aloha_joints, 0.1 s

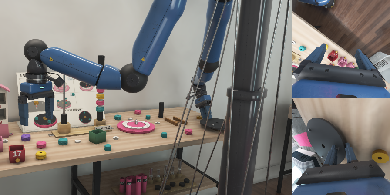R joints 60 20 52 -15 -98 60, 204 -548 794, -44 24 -87, 76 -42 -50, 29. L joints 33 15 95 0 -110 -33, 449 453 960, 0 0 -100, 0 100 0, 94. Torso joints 788. Base. Camera -376 1167 1273, 49 -85 -21, -86 -51 6
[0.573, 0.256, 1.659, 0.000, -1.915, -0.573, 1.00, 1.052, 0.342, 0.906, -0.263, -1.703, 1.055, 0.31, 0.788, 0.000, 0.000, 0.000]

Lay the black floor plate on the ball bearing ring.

[0.574, 0.256, 1.658, 0.000, -1.914, -0.574, 1.00, 1.051, 0.324, 0.963, -0.266, -1.742, 1.046, 0.00, 0.789, 0.000, 0.000, 0.000]
